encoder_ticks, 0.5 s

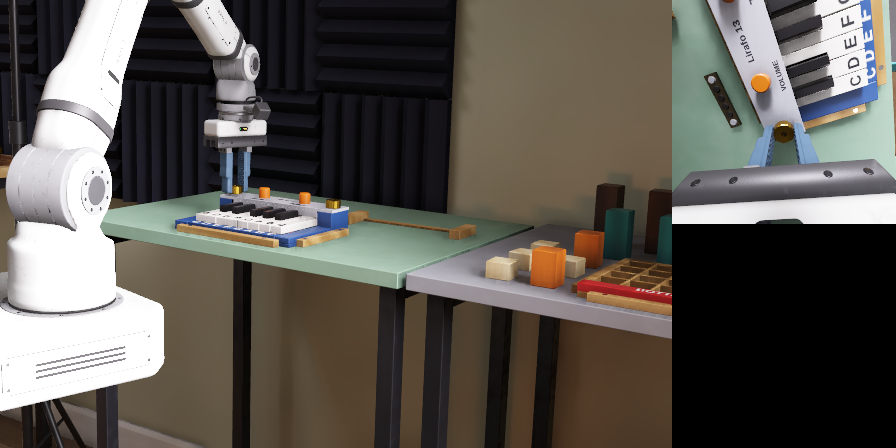R joints -27 25 101 0 55 116, 525 241 842, -1 0 -100, -100 -1 1, 25. Torso joints 337. Base. Camera -552 -1255 1119, 65 73 -18, 75 -66 3
1737,2335,3195,2050,2669,3372,25,337,0,0,2048

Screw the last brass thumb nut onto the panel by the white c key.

1740,2336,3195,2049,2668,3938,40,337,0,0,2048
